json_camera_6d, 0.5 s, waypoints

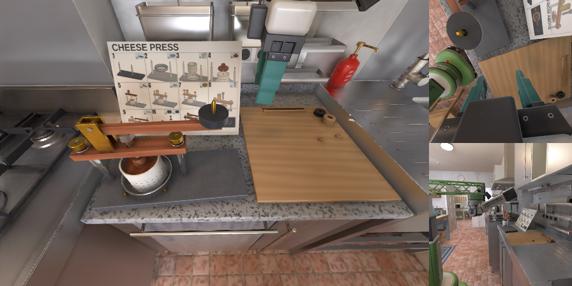R 92 -105 290, -3 66 75, 13 -74 66, 56. Base. Head -14 48. Camera 410, 0 -67 -74
{"arm": {"position": [0.092, -0.105, 0.290], "rotation": [-0.991, -0.116, 0.068, 0.132, -0.740, 0.660], "gripper": 0.056}, "base": [0.000, 0.000, 0.000], "head": [-0.245, 0.836]}

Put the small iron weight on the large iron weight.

{"arm": {"position": [0.246, -0.111, 0.404], "rotation": [-0.857, -0.408, 0.315, 0.515, -0.648, 0.561], "gripper": 0.056}, "base": [0.000, 0.000, 0.000], "head": [-0.246, 0.837]}
